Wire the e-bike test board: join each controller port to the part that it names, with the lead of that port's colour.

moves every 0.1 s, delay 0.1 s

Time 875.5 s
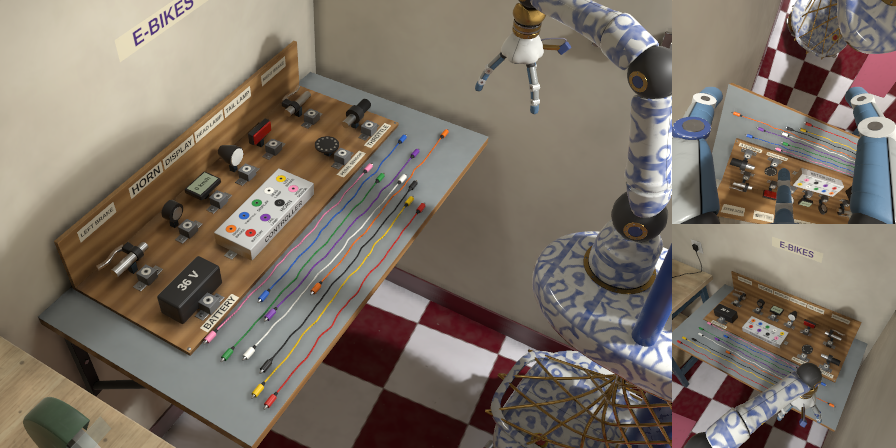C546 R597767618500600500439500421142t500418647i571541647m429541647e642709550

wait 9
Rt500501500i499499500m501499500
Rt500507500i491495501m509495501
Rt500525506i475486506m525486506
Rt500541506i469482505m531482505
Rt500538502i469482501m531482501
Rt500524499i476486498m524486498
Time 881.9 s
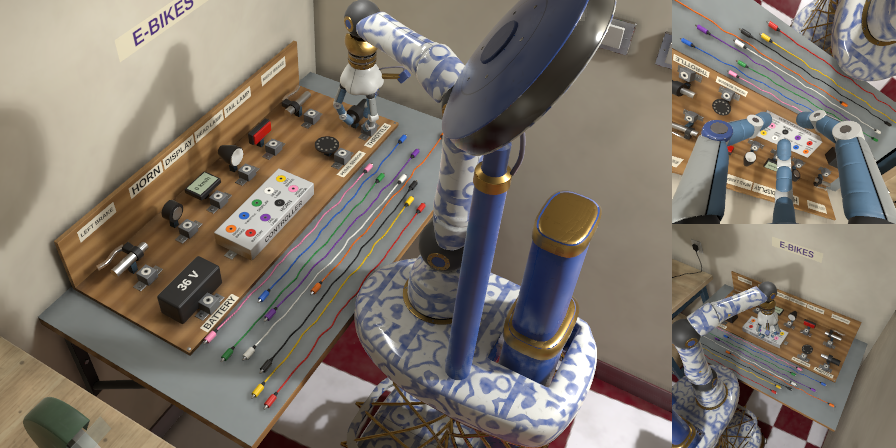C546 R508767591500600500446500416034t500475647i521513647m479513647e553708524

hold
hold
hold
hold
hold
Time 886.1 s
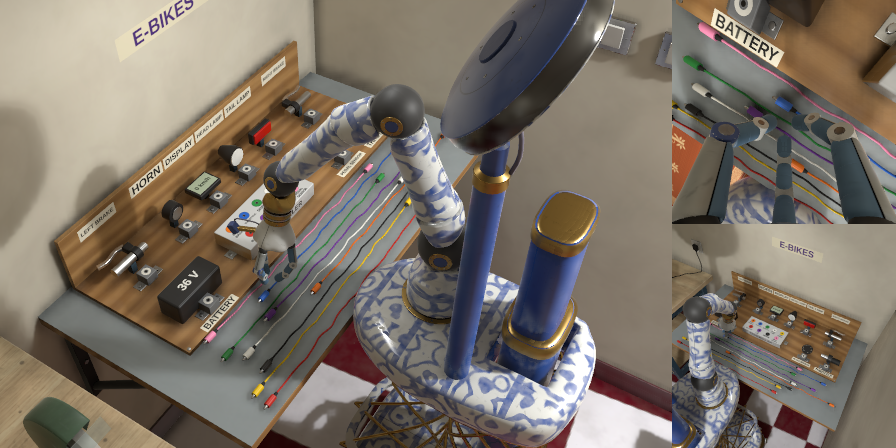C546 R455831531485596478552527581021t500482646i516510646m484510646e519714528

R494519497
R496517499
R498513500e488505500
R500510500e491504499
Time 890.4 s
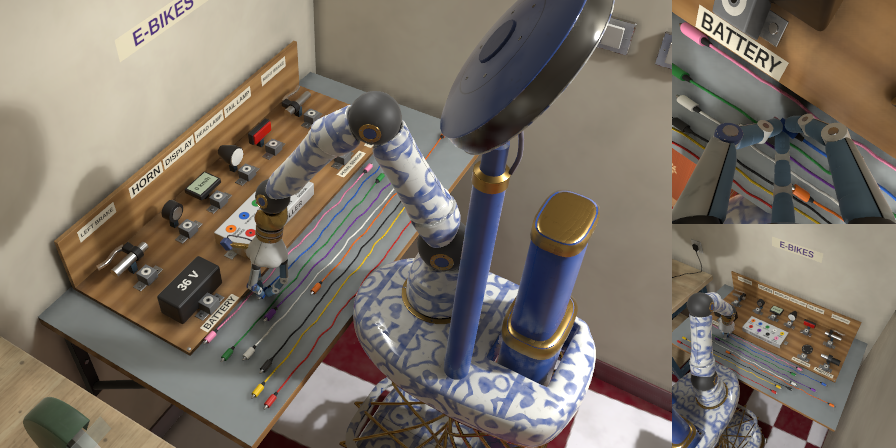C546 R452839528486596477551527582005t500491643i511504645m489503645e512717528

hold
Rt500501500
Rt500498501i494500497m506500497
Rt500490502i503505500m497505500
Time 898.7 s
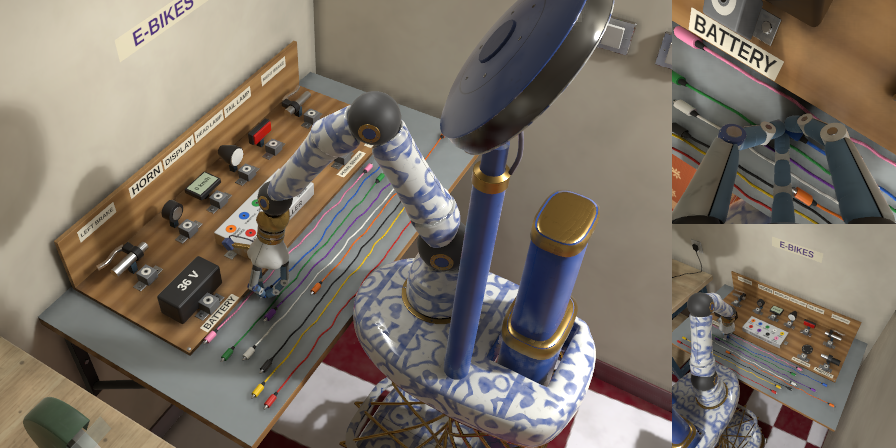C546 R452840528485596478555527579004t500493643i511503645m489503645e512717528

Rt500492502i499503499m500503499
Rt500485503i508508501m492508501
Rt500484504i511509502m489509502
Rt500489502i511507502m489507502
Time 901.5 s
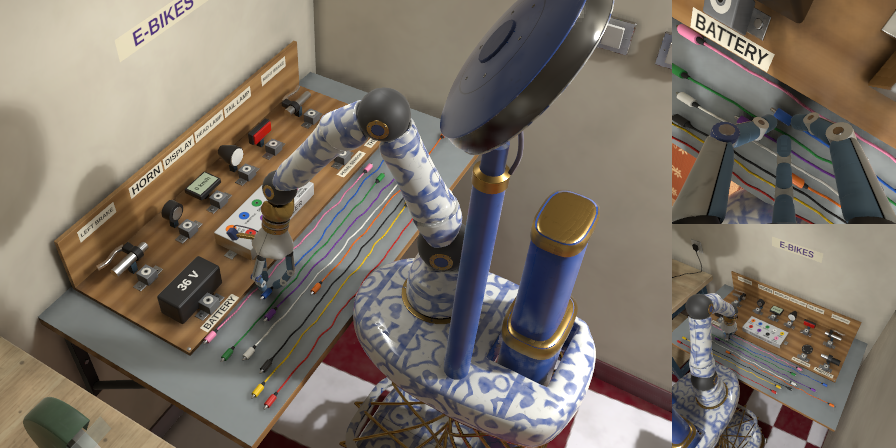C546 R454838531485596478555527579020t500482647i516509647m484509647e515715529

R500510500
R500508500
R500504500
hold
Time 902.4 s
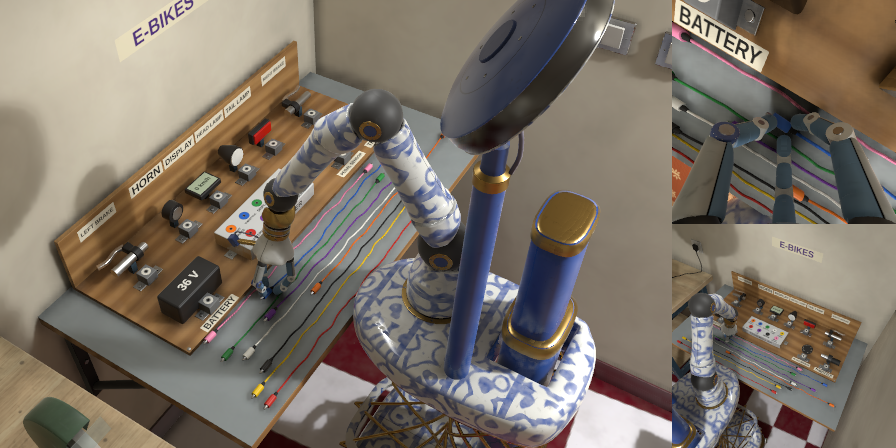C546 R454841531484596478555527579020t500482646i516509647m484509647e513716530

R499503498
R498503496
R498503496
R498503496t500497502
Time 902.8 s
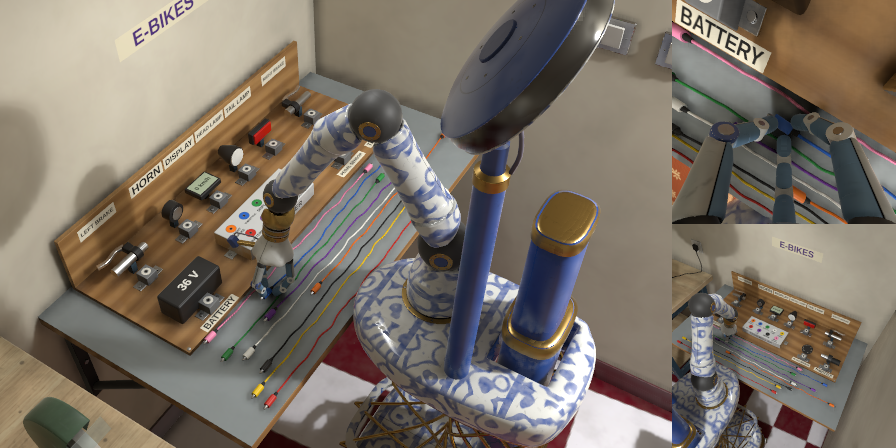C546 R454841530484596478555527579019t500484645i516509647m484509647e512717529

R498503497
Rt500496503
hold
hold
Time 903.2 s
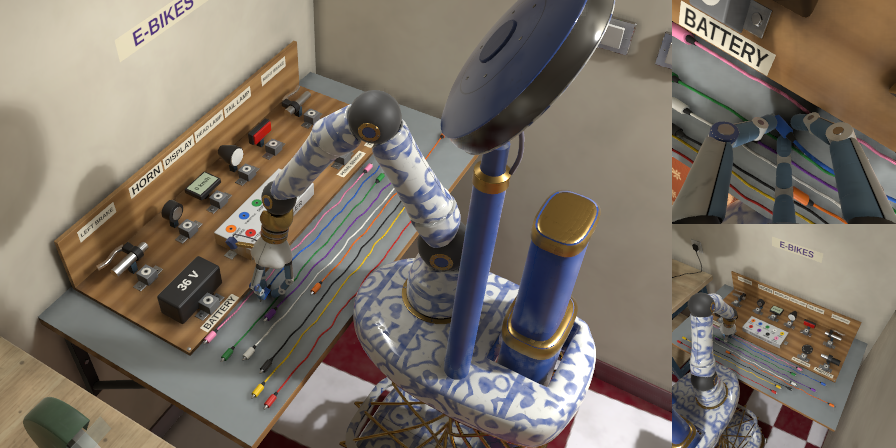C546 R453842529484596478555527579021t500480647i516509647m484509647e512717529

hold
Rt500500501i499499500m501499500
R500502500t500502500i495498500m505497500
Rt500502499
Ri495497500m505497500
Rt500505498i497498498m503498498
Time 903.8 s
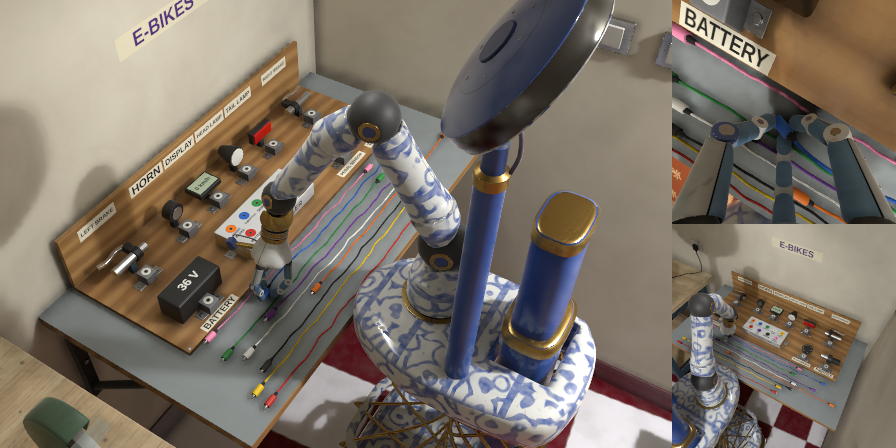C546 R453842529484596478555527579016t500481647i513508647m488507647e512717529

Rt500508497i493496495m506497496
hold
R500501501i493495496m505497497
R500500501t500508498i492495496m506496497
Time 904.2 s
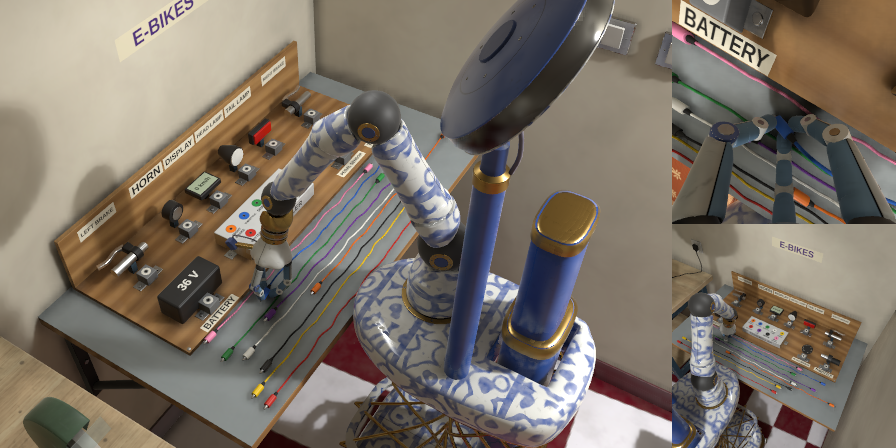C546 R453842529484596478555527579014t500482646i512507646m489506646e512717529

Rt500509497i491494495m507495496
Rt500509496i490493494m508495495
Rt500510496i489492494m510494494
R500500500
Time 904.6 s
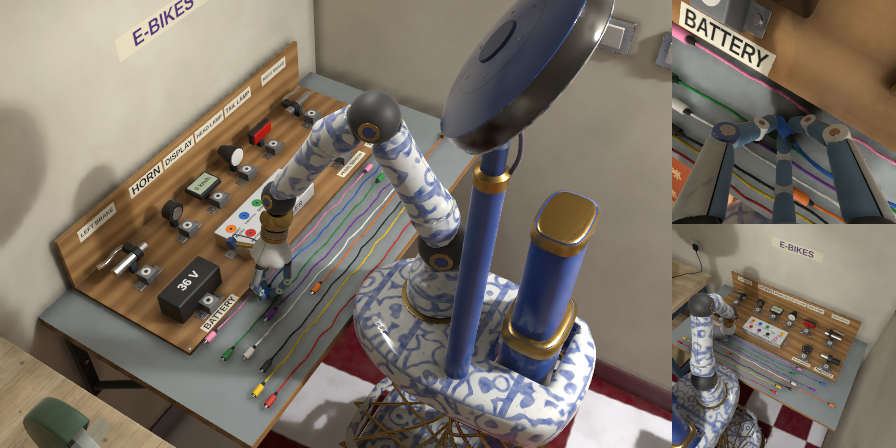C546 R453842529484596478555527579013t500483646i512507646m490506646e512717529

R501499500
R501497500
R500495500
R500495500
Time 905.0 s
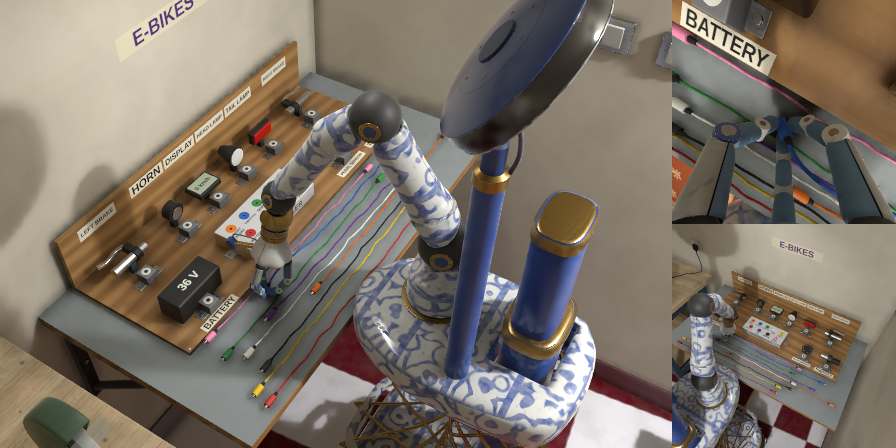C546 R453841529484596478555527579009t500485646i510507646m492504644e513716529

R500496500
Ri491492494m507497496
hold
hold
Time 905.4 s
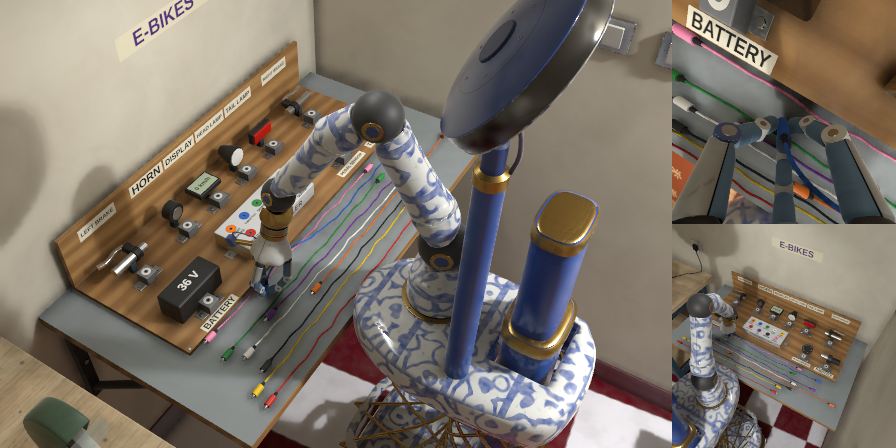C546 R453839529484596478555527579009t500484646i510506646m492505644e513716528

R500500500
R500496501t500512494i487490491m510495494
R501485502t500516492i483487487m515492491
R502472505i482487487
R502462511503500498500
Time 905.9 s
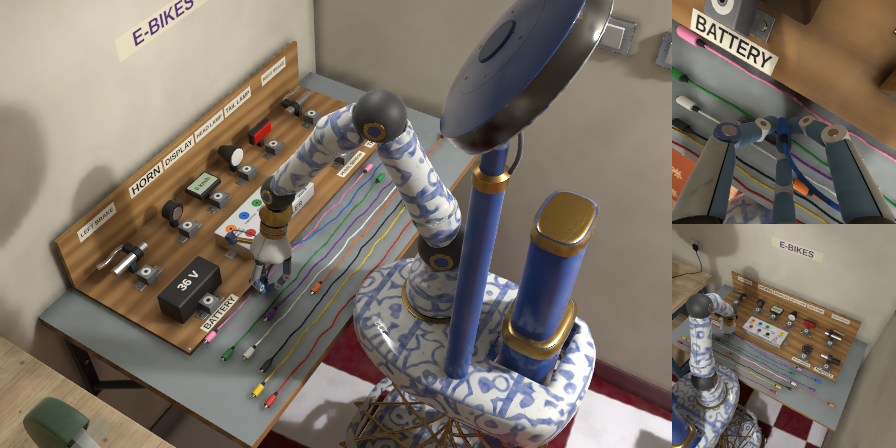C546 R454835530484596478555527579008t500485646i510506645m492504644e518714527

R501457518506500496500i483487487
R497459526509499494500
R493464533512499492500
R488472538515499490500
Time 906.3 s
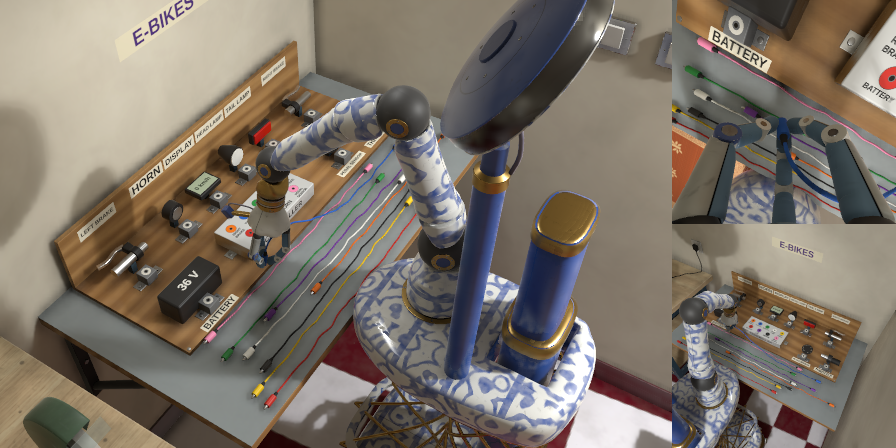C546 R453818539490599488556516581008t500485646i510506645m492504644e524711525

R483479540516499489500
R478487542516499489500
R475494543516499489500
R474502543516499490500
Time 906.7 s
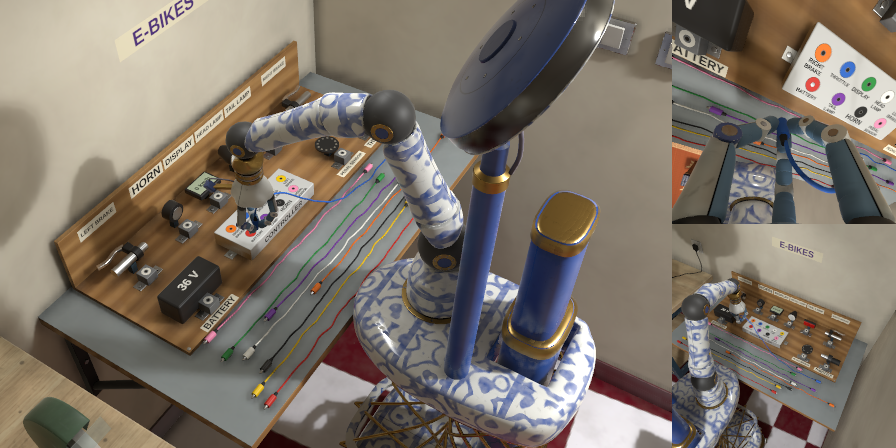C546 R446810557506599510555489583008t500485646i510506645m492504644e511717526

R476509542515498491500
R482519541512498493500
R489526537509499495500
R495527525t500516491i484486487m514492491
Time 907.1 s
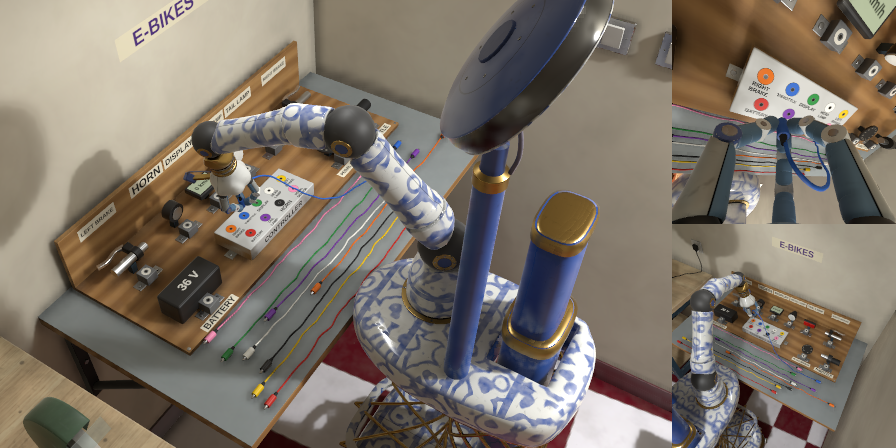C546 R438815576518594528551467580008t500485646i510506645m492504644e496727529

R498522512
R500513505501500500500
hold
hold
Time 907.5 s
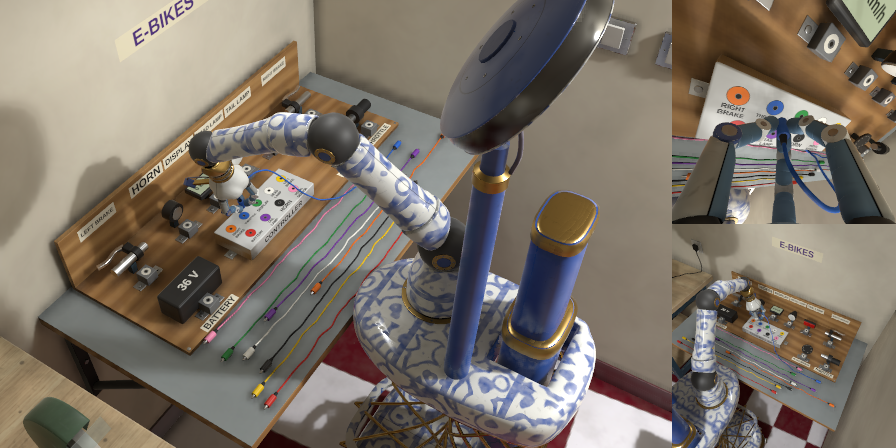C546 R437822581520593530550464579008t500485646i510506645m492504644e493730530

hold
R500502501496500502500
R501505502491500504500
R502506503489500505500m513493492
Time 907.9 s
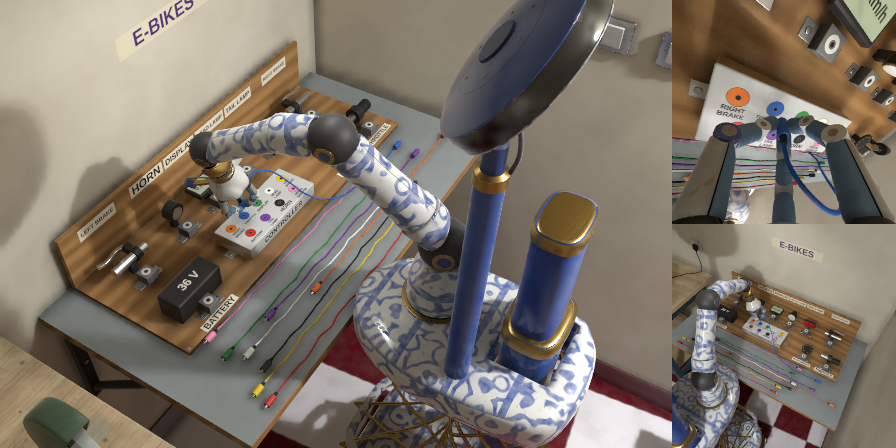C546 R437823581518595527551468580008t500485646i510506645m492504644e494730532

R502505503488500506500
R502505502488500506500
R502505502489500505500
R501505501
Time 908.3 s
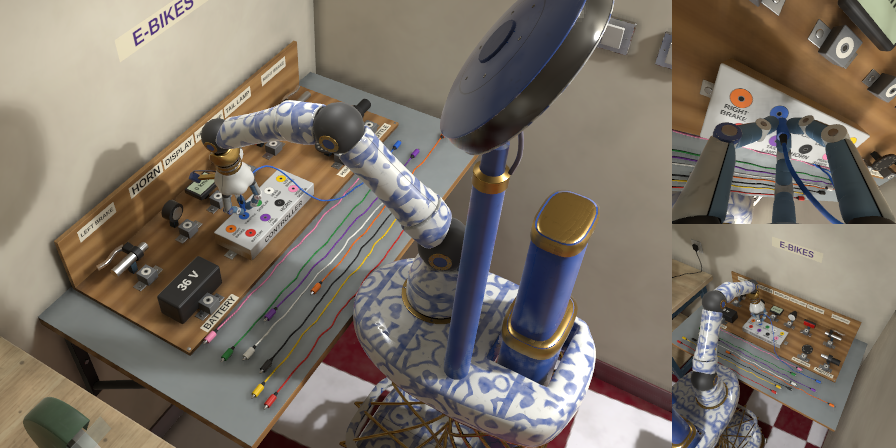C546 R438826582510599510553486584008t500485646i510506645m492504644e497729539

R500506501498501501500
R500506500i484485487
R500506500499500500500
hold
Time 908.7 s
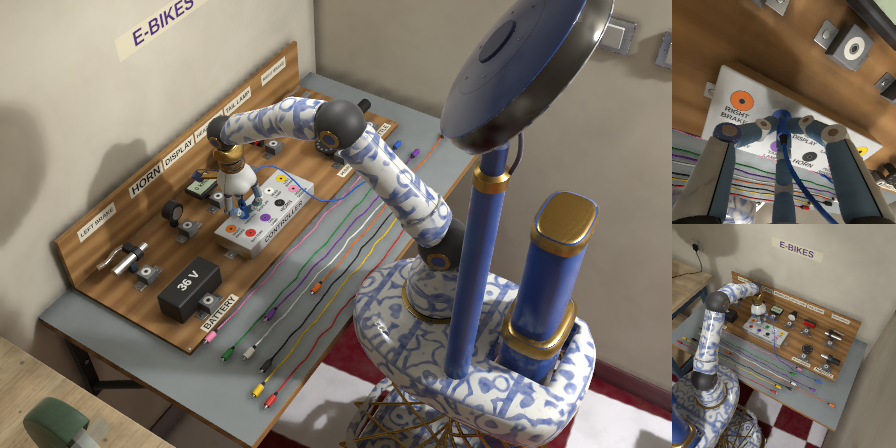C546 R438828581508599506554490584007t500485646i510506645m492504644e496730540

hold
hold
R501507501t500522487i478481481m520489486
R501511501t500524485i476480479m521488484
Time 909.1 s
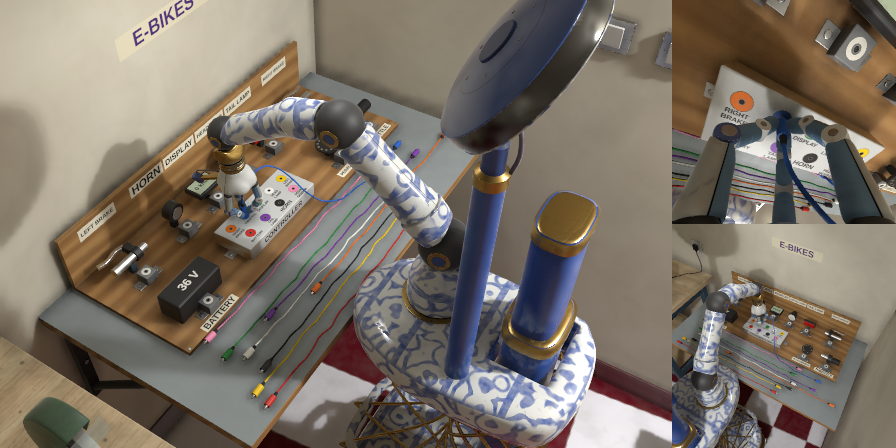C546 R438828582508600506553491584007t500485646i510506645m492504644e496730540

R501513501i476480478m521488484
R501514501
R501512501t500522487i474484479m523486480
hold
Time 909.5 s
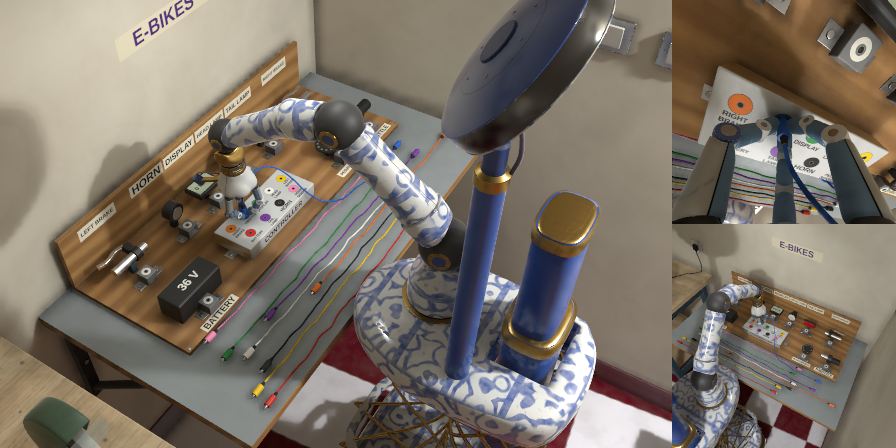C546 R438830581507600506553491584007t500486645i509506644m493505644e495730541

hold
R501505501t500516492i481486486m518488487
R500500501t500505498i493494496m506495497
R500499500t500499500i501499500m500500501
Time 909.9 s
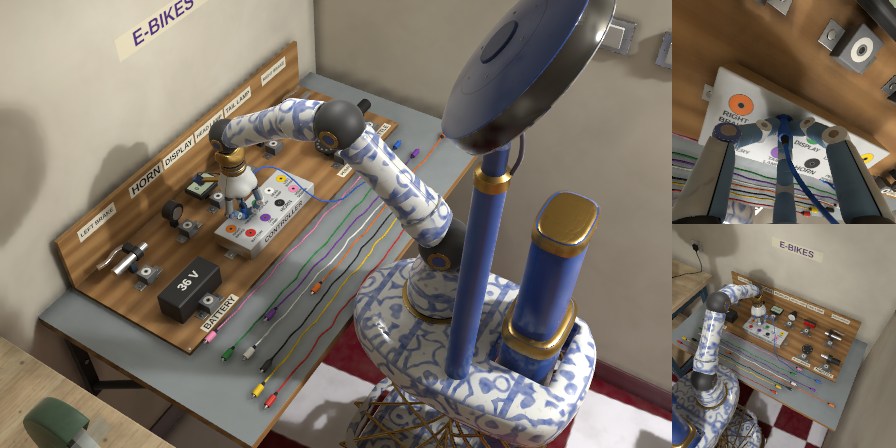C546 R438830581507600505553492584007t500486645i508508645m493505643e496730541

R500497500501500499500t500499500i502500500m499501500
R500485500t500500499
R502470502
R510457508500496500500
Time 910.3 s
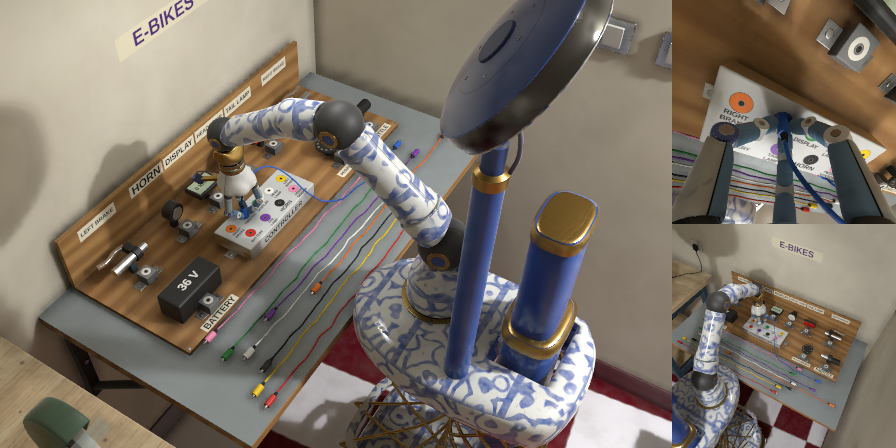C546 R438826581508599506553490584011t500484645i510509645m492506644e498728540

R519452515500491499500i502500500m497501500
R529460522500482498500t500499502i504500501m495502502
R535473526499472497500t500498502m494502502
R536483527499467496500i503501501m495502502
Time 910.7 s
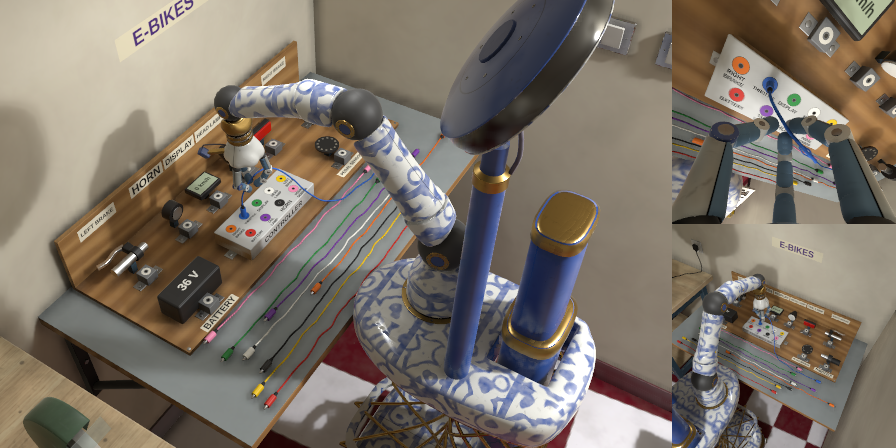C546 R447808589508599508535490593014t500484645i513509645m489507645e509721541

R534490526499467495500i502501501
R533494525499467495500m498501501
R531496524499467495500
R530497523499467495500t500499500i501500500
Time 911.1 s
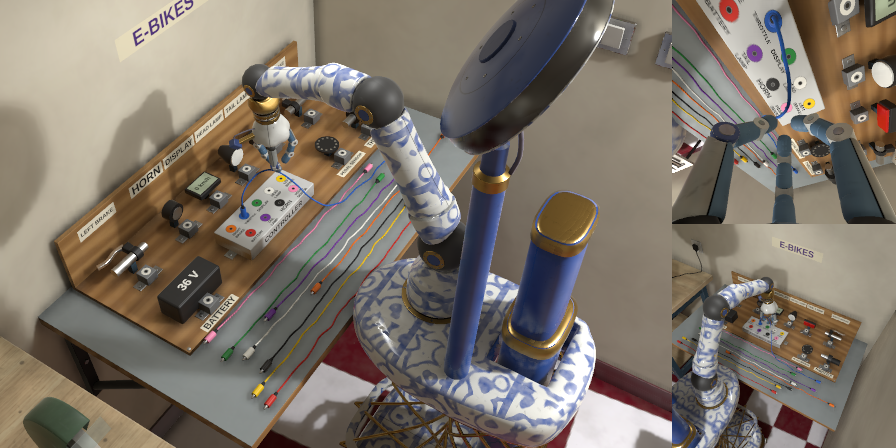C546 R462804600509599510486491599019t500483646i515509646m485509646e517717543

R529499523499467495500
R528499522499467495500
R528499521499467495500
R528500521498467494500
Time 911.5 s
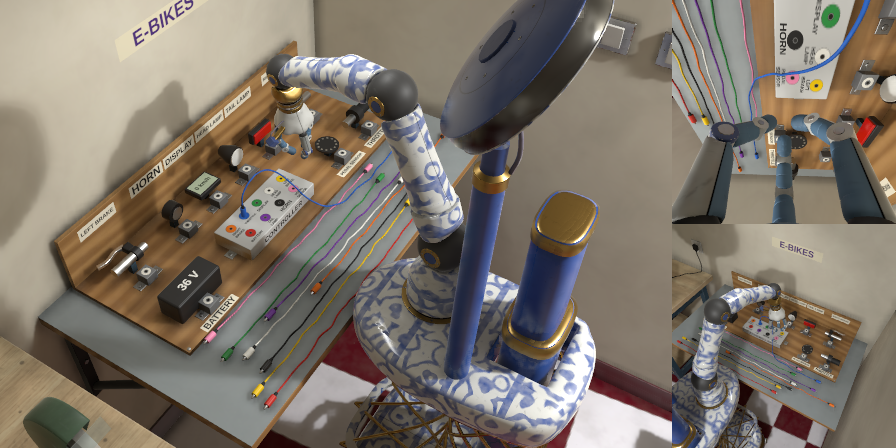C546 R475803610510599513440496580020t500482646i516509646m485509646e523716545

R527501521498467494500
R527502521499467494500
R527502520499467494500
R527503520498467493500
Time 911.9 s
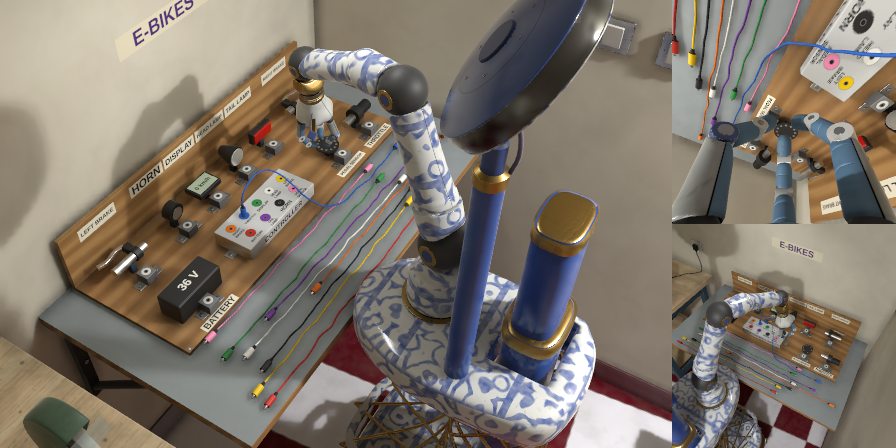C546 R487804619511598515409503542020t500482646i516509646m485509646e527715548

R528504522498468493500
R528505522498468493500
R528506521499467493500
R529507521499467493500
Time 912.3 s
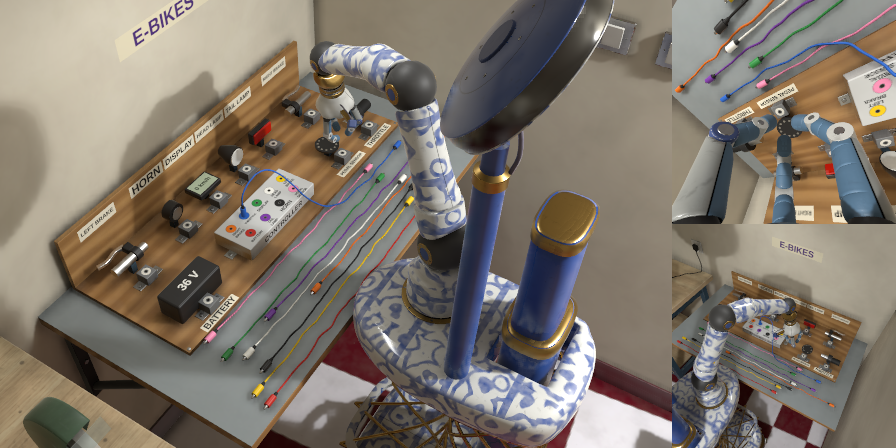C546 R499805628512598518401513494020t500482646i516509646m485509646e531716551

R530507523498468492500
R531509524498468492500
R532512525498467492500
R535515526498467492500
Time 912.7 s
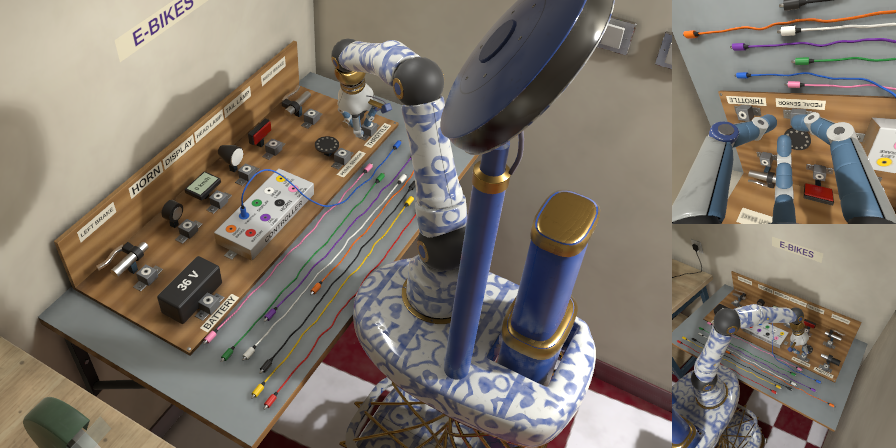C546 R512809638513597521417522449020t500482646i516509646m485509646e535717557

R536519528498469492500
R536527529499476493500
R534532528499484495500
R524533520
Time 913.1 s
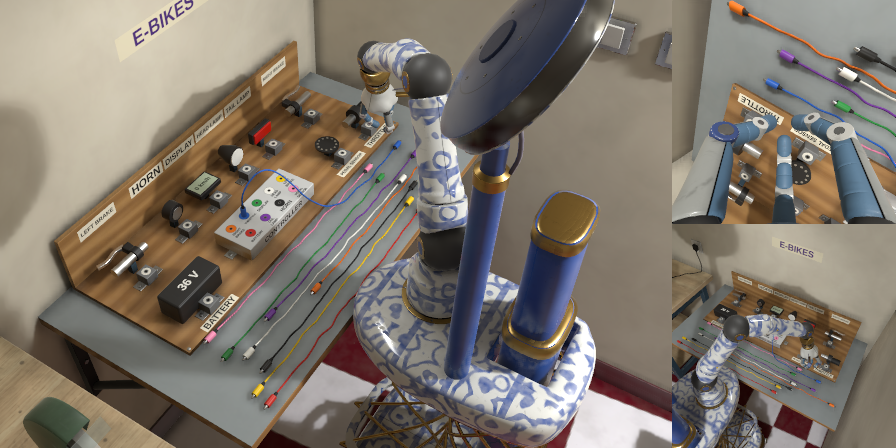C546 R528819650514596523447527420020t500482646i516509646m485509646e540723568

R512528511501498500500
R504516504
hold
hold
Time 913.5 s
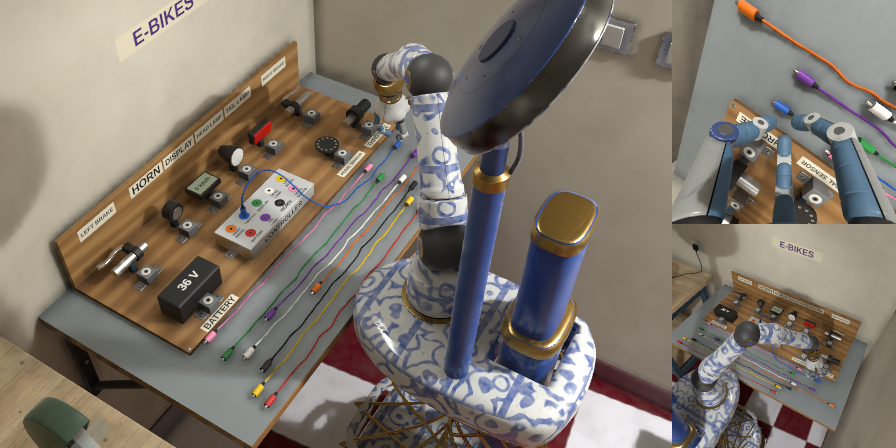C546 R533829655513596523450527418020t500482646i516509646m485509646e541726572

hold
hold
hold
R501507503
R502514506
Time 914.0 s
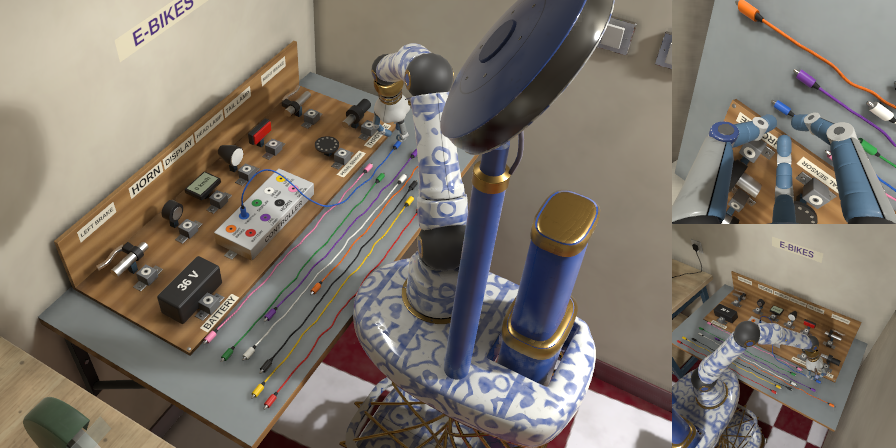C546 R533829655513596524450527418020t500482646i516509646m485509646e541727573

R502519507500501500500
R502520505
R501518503500501500500
R501514501
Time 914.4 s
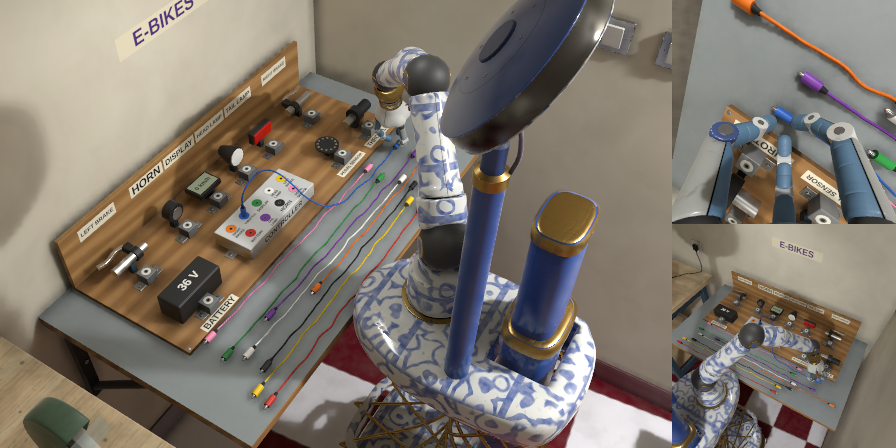C546 R534837657514596523449527418020t500482646i516509646m485509646e540731577

R500511501
R500508500
hold
hold
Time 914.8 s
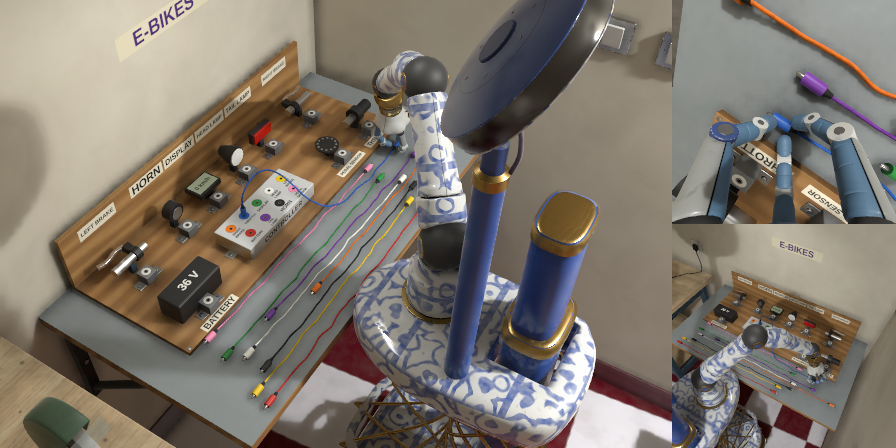C546 R534842658514596523449527418020t500482646i516509646m485509646e539732579

R500501500
Rt500500501
hold
hold
R500502500
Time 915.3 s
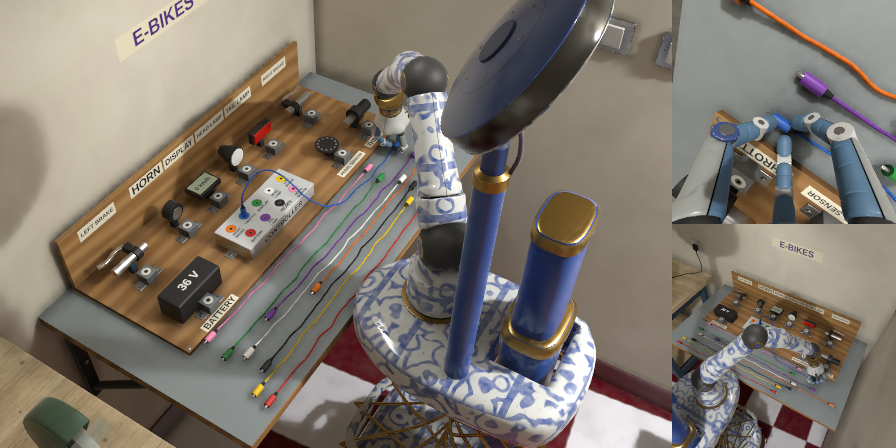C546 R534841658514596524449527418020t500482647i516509646m485509646e539732579

R501502502499501500500
R502502504
R503503505
R503503504t500498501
Rt500497501
